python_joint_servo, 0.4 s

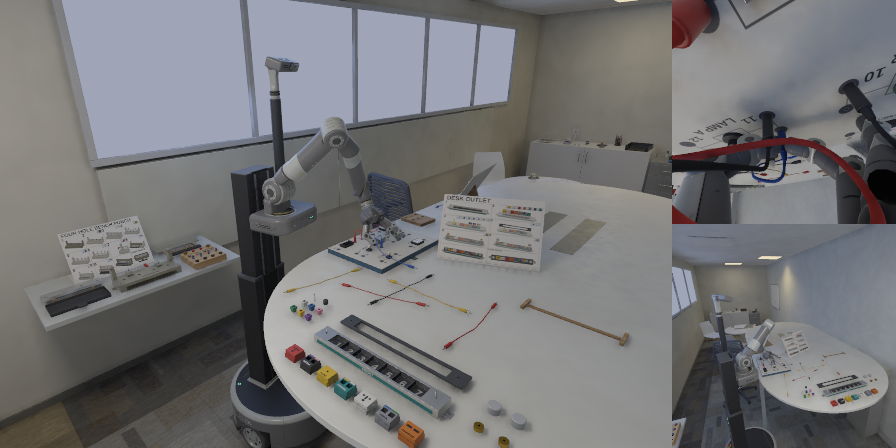R joints -1 43 53 131 108 -77 -85, 469 225 49, 53 -25 -81, 60 78 15, 4, tips 0 -16 158, 30 101 173, 0 11 162, -30 102 173. Torso joints 972. Base. Camera 1250 -1362 798, -51 79 -35, 84 54 -2
arm.servo_j([-0.022, 0.758, 0.921, 2.284, 1.880, -1.344, -1.492])
arm.gripper.move(0.004)
arm.move_thumb(0.000, -0.016, 0.158)
arm.move_index(0.030, 0.101, 0.173)
arm.move_middle(0.000, 0.011, 0.162)
arm.move_ring(-0.030, 0.102, 0.173)
torso.move(0.972)
base.move(0.000, 0.000, 0.000)

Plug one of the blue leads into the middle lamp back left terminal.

arm.servo_j([0.332, 0.769, 1.125, 2.197, 2.125, -1.067, -1.945])
arm.gripper.move(0.019)
arm.move_thumb(0.000, -0.022, 0.158)
arm.move_index(0.030, 0.125, 0.157)
arm.move_middle(0.000, 0.020, 0.160)
arm.move_ring(-0.030, 0.125, 0.157)
base.move(0.000, 0.000, 0.001)
